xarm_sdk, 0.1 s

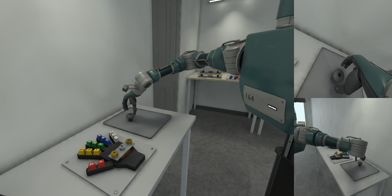R 502 -417 77, 3 -2 -100, 70 -71 4, 62, tips 15 8 125, 24 85 125, 6 85 125, -10 40 66, -21 40 59. Base. Camera 385 355 407, 2 -95 -31, -100 -1 -3
arm.set_servo_cartesian([501.9, -416.7, 77.2, 177.8, -0.3, 44.6])
arm.set_gripper_position(550)
arm.move_thumb(15.1, 8.0, 124.7)
arm.move_index(23.9, 84.9, 125.4)
arm.move_middle(6.4, 85.3, 125.3)
arm.move_ring(-9.8, 40.1, 66.2)
arm.move_little(-21.1, 39.6, 58.8)
base.move(0.0, 0.0, 0.0)

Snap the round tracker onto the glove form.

arm.set_servo_cartesian([504.0, -426.0, 72.0, 177.6, -0.3, 44.5])
arm.move_thumb(15.2, 8.0, 124.8)
arm.move_index(23.9, 85.0, 125.4)
arm.move_middle(6.4, 85.5, 125.3)
arm.move_ring(-9.8, 40.2, 65.6)
arm.move_little(-21.3, 38.6, 59.7)
base.move(0.1, 0.0, 0.0)
